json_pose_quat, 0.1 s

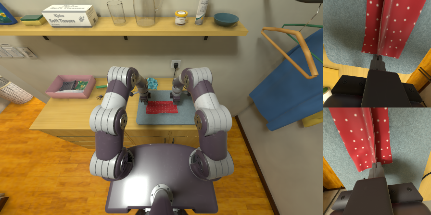R 518 -107 954, 0 -1 -100, 100 1 0, 2. L 516 127 955, 0 0 -100, -100 -1 0, 2. Base. Head 0 57. Camera 14 0 1673, 54 0 -84, 0 -100 0
{"right": {"position": [0.518, -0.107, 0.954], "rotation": [0.004, 0.702, 0.712, -0.001], "gripper": 0.002}, "left": {"position": [0.516, 0.127, 0.955], "rotation": [0.000, 0.709, -0.705, 0.003], "gripper": 0.002}, "base": [0.000, 0.000, 0.000], "head": [0.001, 1.000]}

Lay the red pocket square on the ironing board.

{"right": {"position": [0.522, -0.108, 0.949], "rotation": [0.005, 0.702, 0.712, 0.001], "gripper": 0.001}, "left": {"position": [0.520, 0.127, 0.949], "rotation": [-0.001, 0.709, -0.705, 0.004], "gripper": 0.001}}
